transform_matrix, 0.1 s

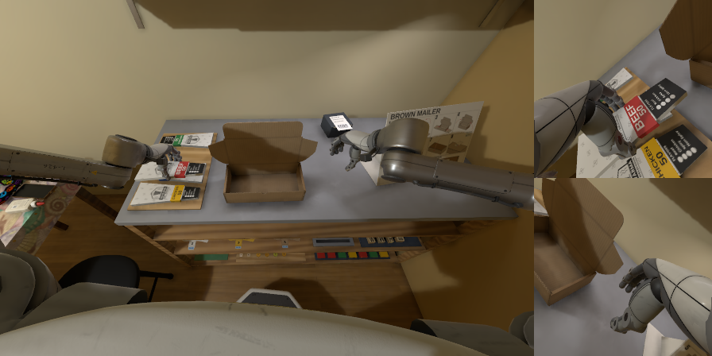R 599 -212 1005, 7 4 -100, 89 46 8, 60, tips 12 13 134, 25 89 135, 6 89 136, -12 89 131. L 571 418 924, 1 0 -100, -100 -1 -1, 72, tips 11 -7 134, 25 -94 135, 7 -95 135, -12 -96 131. Base. Head 5 53. Camera 129 8 1491, 60 5 -80, 9 -100 0
right matrix: -0.459 0.885 0.074 0.599 0.888 0.457 0.039 -0.212 0.001 0.084 -0.996 1.005; gripper: 0.060; thumb: 0.012 0.013 0.134; index: 0.025 0.089 0.135; middle: 0.006 0.089 0.136; ring: -0.012 0.089 0.131
left matrix: 0.007 -1.000 0.008 0.571 -1.000 -0.007 0.004 0.418 -0.004 -0.008 -1.000 0.924; gripper: 0.072; thumb: 0.011 -0.007 0.134; index: 0.025 -0.094 0.135; middle: 0.007 -0.095 0.135; ring: -0.012 -0.096 0.131
base: 0.000 0.000 0.000
head: 0.089 0.921

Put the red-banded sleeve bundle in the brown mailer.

right matrix: -0.459 0.885 0.074 0.599 0.888 0.457 0.039 -0.212 0.001 0.084 -0.997 1.005; ring: -0.012 0.090 0.131
left matrix: 0.001 -1.000 -0.001 0.536 -1.000 -0.001 -0.001 0.390 0.001 0.001 -1.000 0.928; gripper: 0.057; thumb: 0.010 -0.030 0.132; index: 0.024 -0.081 0.134; middle: 0.006 -0.088 0.134; ring: -0.012 -0.094 0.131
head: 0.091 0.920
